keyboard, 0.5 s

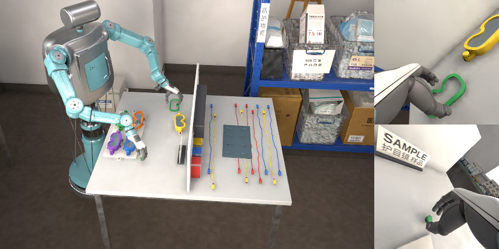R -252 1449 1638, 0 100 0, 64 0 -77, 30, tips 15 24 125, 21 69 126, 4 70 125. L -84 1446 2187, 0 100 0, -100 0 3, 67, tips 15 -6 125, 21 -88 126, 4 -88 125. Base. Camera 1483, 0 60 80, 100 -1 0

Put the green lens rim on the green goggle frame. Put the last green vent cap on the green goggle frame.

L> d1 f2 w1
